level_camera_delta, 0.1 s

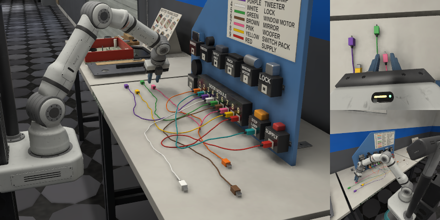R -63 559 1961, -19 86 48, 93 0 36, 30. Base. Camera 604, 0 34 94, 100 1 0

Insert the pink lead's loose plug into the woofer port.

R501503499500500500500 B500500500
